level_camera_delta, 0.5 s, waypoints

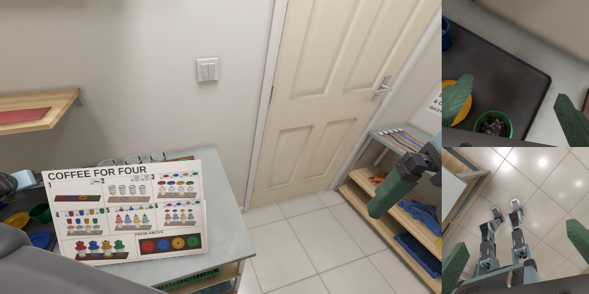R 255 207 103, 0 100 0, 92 0 -39, 110. L -629 470 368, -41 70 58, 82 1 57, 92. Base. Head 15 40. Camera 621, 0 64 77, 100 0 0

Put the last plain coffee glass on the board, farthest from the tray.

R500500500 L511528577494515496500 B500500500 E499500
